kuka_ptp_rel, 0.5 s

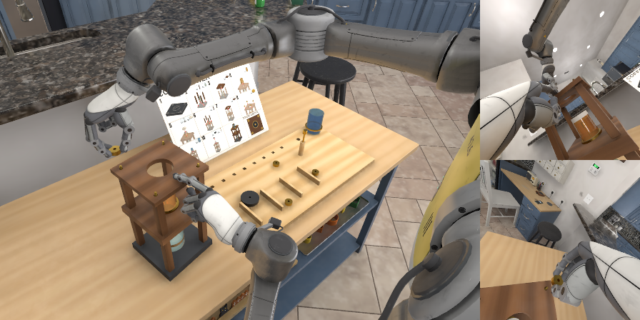R joints 85 23 -74 79 69 -55 30, 731 127 363, -1 -1 -100, 68 74 -1, 14, tips 16 35 133, 26 66 135, 6 65 135, -11 47 60. L joints 18 30 -65 105 -71 -73 98, 569 90 247, 87 6 -49, -48 -4 -87, 0, tips 27 -85 102, 32 -122 129, 5 -44 70, -11 -40 63. Torso joints 860. Base. Camera 186 463 836, 42 -64 -65, -83 -56 2

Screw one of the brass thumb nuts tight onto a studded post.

R: PTP_REL {A1 -0.37, A2 -0.29, A3 -0.11, A4 -0.38, A5 -0.30, A6 0.28, A7 -0.13}
R: GRIP(0.4)
R: SET_thumb({thumb_x 0.0, thumb_y 0.9, thumb_z 0.0})
L: PTP_REL {A1 0.06, A2 0.03, A3 0.13, A4 0.28, A5 0.21, A6 0.02, A7 -0.33}
L: SET_index({index_x -0.3, index_y 3.2, index_z 0.8})
